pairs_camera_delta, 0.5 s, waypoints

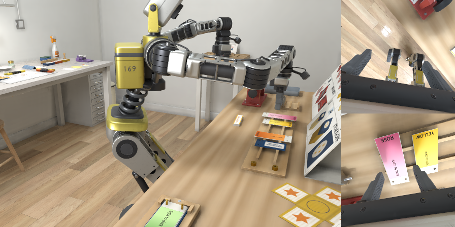R 444 -37 1227, -1 95 32, -43 29 -86, 63. L 245 -217 1448, -1 94 33, 16 32 -93, 110. Base. Camera 435, 1 -94 -33

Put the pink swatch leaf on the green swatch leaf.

R: position x=+6 y=+13 z=+11 rotation rx=+0.2 ry=-0.3 rz=-0.6 | L: position x=+0 y=+0 z=+0 | base forward=+0 left=+0 turn_left=+0.0
